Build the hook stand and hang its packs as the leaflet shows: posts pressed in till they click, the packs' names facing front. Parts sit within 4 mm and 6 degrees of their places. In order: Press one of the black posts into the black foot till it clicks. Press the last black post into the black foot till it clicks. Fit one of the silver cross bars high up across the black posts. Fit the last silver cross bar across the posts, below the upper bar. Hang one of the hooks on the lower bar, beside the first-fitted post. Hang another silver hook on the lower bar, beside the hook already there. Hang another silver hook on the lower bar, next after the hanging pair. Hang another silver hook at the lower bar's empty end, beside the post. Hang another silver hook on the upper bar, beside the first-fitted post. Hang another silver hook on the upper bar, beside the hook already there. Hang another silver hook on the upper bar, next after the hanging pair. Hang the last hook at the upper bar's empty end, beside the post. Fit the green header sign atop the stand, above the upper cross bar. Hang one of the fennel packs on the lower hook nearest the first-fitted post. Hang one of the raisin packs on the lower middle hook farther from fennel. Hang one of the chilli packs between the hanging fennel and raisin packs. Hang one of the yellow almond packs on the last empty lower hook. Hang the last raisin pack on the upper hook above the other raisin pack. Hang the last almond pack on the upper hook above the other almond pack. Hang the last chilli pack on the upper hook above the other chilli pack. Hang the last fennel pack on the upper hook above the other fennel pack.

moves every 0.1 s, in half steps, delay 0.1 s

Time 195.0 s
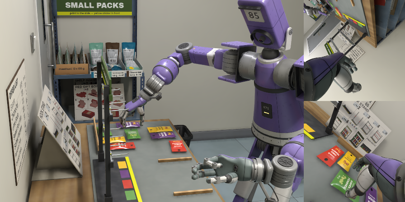C518 R478668679498600504403499476068t515505625i524588626m506589626r490540566e543591739 L535622474419489443558489419040t515481625i524426625m507426625r490460566e639609533

R499540503
hold
hold
hold
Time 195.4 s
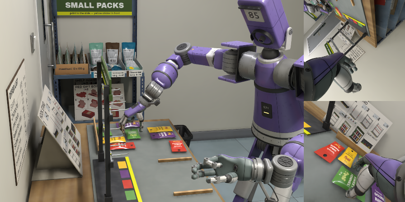C518 R478675679498600501402499478068t515505625i524588626m506589626r490540566e542591738 L535622474419489443558489419040t515481625i524426625m507426625r490460566e639609533

hold
R500500500
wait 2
R501520502502502499500
R503536501
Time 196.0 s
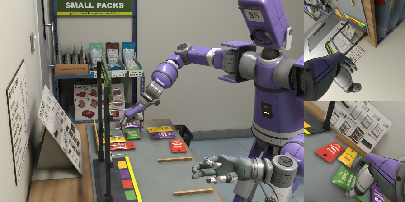C518 R478675680498600502402498478068t515505625i524588626m506589626r490540566e542591738 L535622474419489443558489419040t515481625i524426625m507426625r490460566e639609533

R502530499
hold
hold
hold
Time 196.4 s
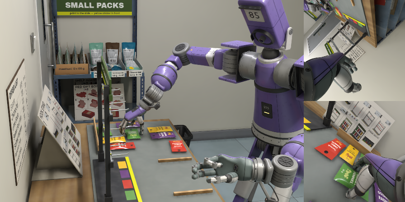C518 R478679680499600502402499479069t514504625i524588626m506589626r490540566e540592736 L535622474419489443558489419040t515481625i524426625m507426625r490460566e639609533

hold
Rt501505500i500496500m500495500
hold
Ri500496500
Ri500495500m500495500
Rt501505500m500495500
Rt501501500i500495500m500495500
